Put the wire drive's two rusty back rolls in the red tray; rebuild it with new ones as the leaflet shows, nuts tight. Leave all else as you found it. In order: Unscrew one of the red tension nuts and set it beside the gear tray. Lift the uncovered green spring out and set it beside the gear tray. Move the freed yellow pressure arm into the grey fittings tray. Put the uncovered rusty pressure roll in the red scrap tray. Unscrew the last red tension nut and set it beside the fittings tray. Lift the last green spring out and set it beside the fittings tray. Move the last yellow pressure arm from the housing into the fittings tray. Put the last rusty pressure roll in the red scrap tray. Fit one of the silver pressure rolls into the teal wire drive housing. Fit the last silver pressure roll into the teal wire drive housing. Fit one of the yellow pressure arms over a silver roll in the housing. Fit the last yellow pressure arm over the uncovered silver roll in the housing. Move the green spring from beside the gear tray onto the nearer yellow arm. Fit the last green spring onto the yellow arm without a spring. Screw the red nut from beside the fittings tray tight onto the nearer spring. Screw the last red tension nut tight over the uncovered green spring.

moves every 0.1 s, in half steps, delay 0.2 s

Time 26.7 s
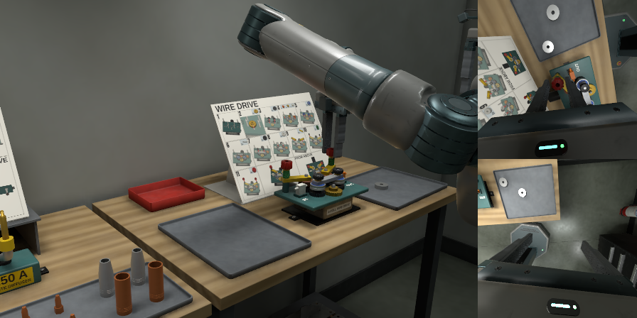C517 R674550583500600500589500546128e751514572 L567594570500600500546500411041e514507506

L498500496500610500500
L498500498502634500500
L498498498502642500500e488530503
L500498496502646500500
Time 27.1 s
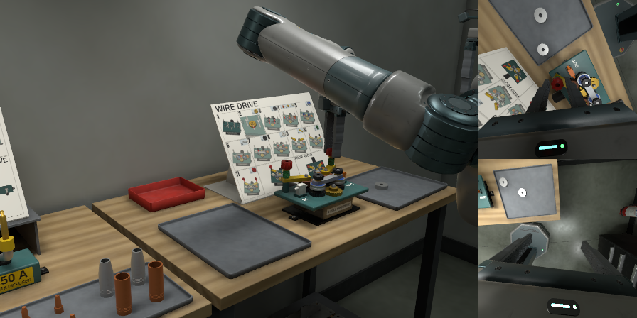C517 R674549583500600500589500546128e751514572 L567594569500600499518499402041e513509506

L500498496500648500500
L500498498500648500500
L498498498500646500500
L498500498500646500500e494526504
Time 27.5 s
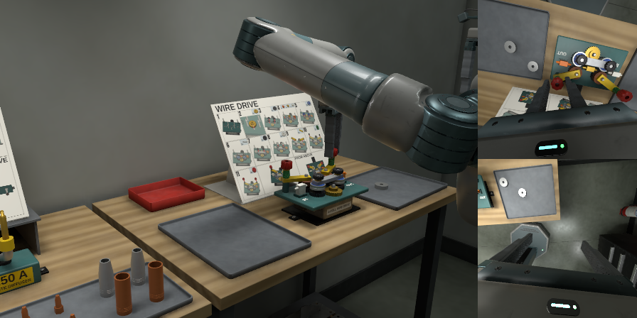C517 R674549583500600500589500546128e751514572 L567594569500600500440500420041e511514506

L500498498500646500500
L500500496500648500500
L500498498502648498500
L498498496500646498500
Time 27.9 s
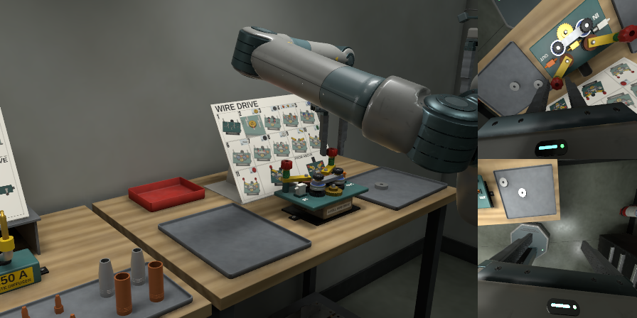C517 R674549583500600500589500546128e751514572 L567594570500600500400500490041e510519507

L500498496500646498500e496524504
L498498498500646500500
L500498498502648500500
L500500498502648500500
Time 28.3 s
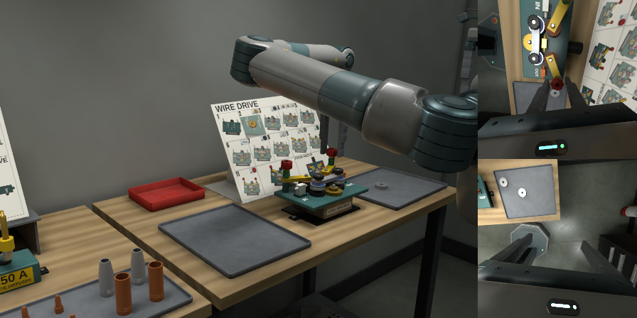C517 R674549583500600500589500546128e751514572 L567594569500600500426501567041e509523507

L500498496500646500500
L498500496500646500500e500518504
L500498498500646500500
L500498498500648500500
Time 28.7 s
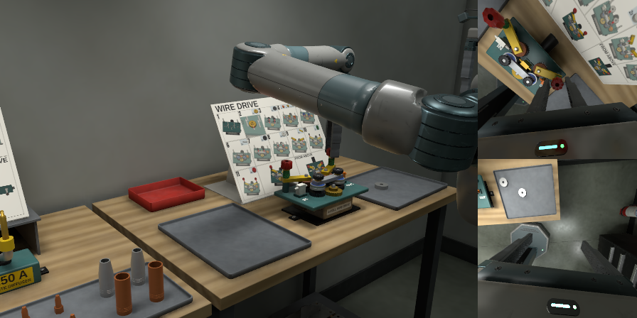C517 R674549583500600500589500546128e751514572 L567594569500600500501500600041e508527508

L500498498500648500500
L500498496500646500500
L498500496500646500500e500518504
L498498496502646500500
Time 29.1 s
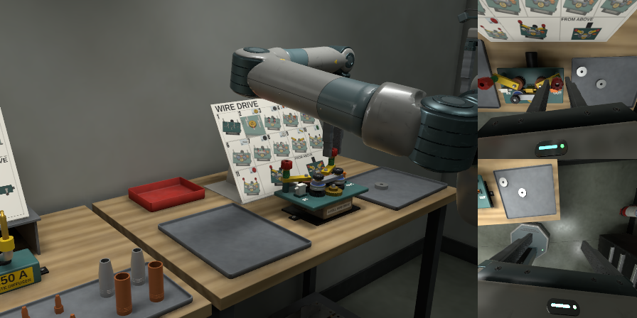C517 R674549583500600500589500546128e751514572 L567594570500600500575500567041e508529508

L500498498502648500500
L500498498500648500500e502510504
L500500498500622500500
L500498498500578500500
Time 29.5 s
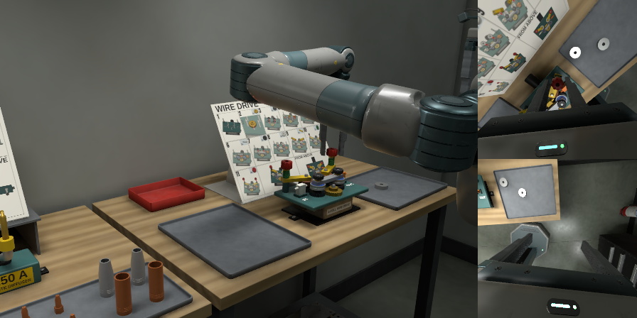C517 R674549583500600500589500546128e751514572 L567594569500600500599500490041e508532508

hold
hold
hold
hold
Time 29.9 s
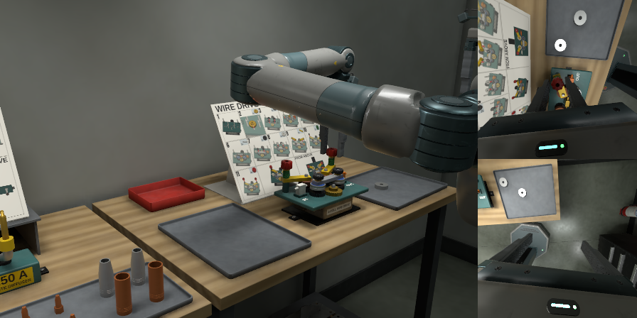C517 R674549583500600500589500546128e751514572 L567594570500600500580500440041e508533509

L498498498500500500460
hold
hold
hold
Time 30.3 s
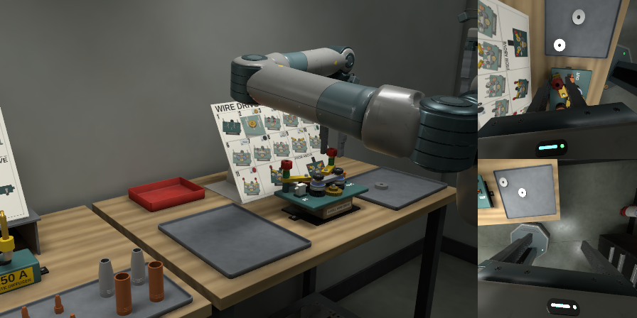C517 R674549583500600500589500546128e751514572 L567594570500600500579500439039e508533509

L498498498500492500500
L498498498500454500500
L498498498500410500500
L498498498500376500500
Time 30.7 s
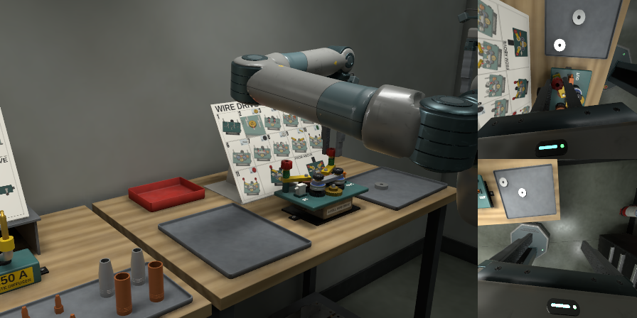C517 R674549583500600500589500546128e751514572 L567594570500600500581500441029e508533509

L498498498500362500500
L498498496500356500500
L498498496500354500500e502480498
L498498496500354500500
